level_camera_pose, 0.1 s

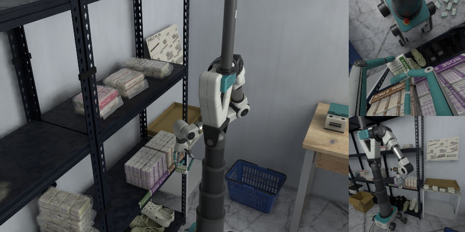R 36 1382 1810, 0 100 0, -100 0 -7, 68, tips 0 -42 200, -31 -18 157, -37 24 200. Base. Camera 2117, 0 49 87, 100 0 0
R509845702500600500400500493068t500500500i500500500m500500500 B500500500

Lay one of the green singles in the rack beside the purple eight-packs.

R499845683500600500400500495053t500515498m517478496 B500501500
